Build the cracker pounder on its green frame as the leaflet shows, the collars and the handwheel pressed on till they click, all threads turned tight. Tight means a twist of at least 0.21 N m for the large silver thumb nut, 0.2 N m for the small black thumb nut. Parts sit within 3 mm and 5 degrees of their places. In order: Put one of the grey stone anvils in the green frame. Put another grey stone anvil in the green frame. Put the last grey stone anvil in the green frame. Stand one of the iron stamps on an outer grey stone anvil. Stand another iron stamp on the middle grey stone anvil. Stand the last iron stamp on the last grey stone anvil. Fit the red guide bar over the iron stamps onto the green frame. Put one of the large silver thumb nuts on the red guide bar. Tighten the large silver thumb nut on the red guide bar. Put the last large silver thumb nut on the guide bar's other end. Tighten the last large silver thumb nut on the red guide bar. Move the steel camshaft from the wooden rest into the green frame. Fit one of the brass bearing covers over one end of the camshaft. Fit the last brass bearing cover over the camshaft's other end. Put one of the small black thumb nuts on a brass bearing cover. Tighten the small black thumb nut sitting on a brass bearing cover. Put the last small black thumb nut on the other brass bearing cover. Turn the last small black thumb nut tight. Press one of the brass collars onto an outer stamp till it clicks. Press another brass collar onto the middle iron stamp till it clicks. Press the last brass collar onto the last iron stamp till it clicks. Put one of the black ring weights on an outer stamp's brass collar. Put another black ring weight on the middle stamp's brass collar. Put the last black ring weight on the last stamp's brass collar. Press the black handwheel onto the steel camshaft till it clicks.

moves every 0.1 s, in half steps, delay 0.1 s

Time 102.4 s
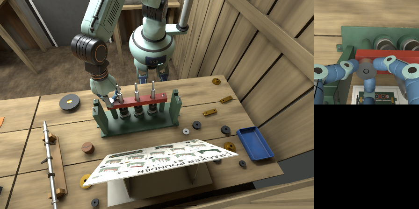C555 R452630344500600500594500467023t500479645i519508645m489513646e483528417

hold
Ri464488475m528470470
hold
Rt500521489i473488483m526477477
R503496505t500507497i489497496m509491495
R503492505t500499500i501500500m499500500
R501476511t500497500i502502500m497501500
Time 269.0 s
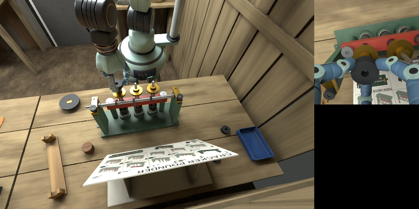C555 R464606347500600501587500452033t500474646i520511646m478512646e483504422

R500510500
R500510500
R500508500
R500508500
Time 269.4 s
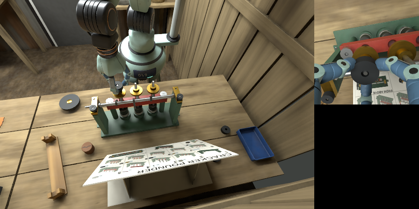C555 R464608347501600501587500452033t500474646i520511646m478512646e483505421

R500508500
R500508500
R500508500
R500508500
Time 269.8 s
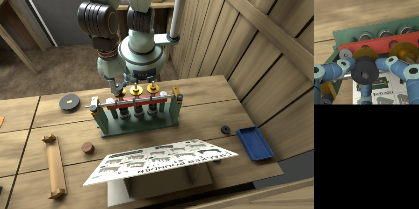C555 R464610347501600501587500452033t500474646i520511646m478512646e483505420

R500508500
R500506500
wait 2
Rt500510496i488491494m512491494
R500500500t500501500i499500500m501500500
Rt500498500i502501500m498501500
R500496500t500497500i503502500m497502500
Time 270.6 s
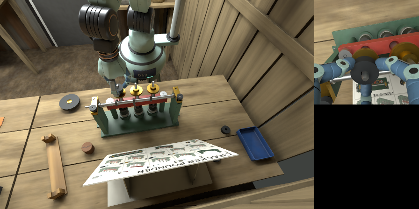C555 R464612347500600501587500452036t500472646i521512646m477513646e483505419

R503480501500506500500t500490500i511506500m491505500
R510460502500512500500t500488500i512507500m490506500
R539448503498522501500t500493500i509505500m493505500
R569448500498534501500
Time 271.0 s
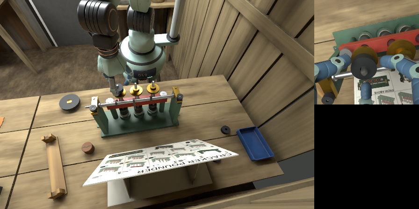C555 R466606347500600501584500446058t500461646i531518646m468518646e484504424

R591468490500542500500
R602492478502548499500
R607506469500552500500
R604510468499554498500
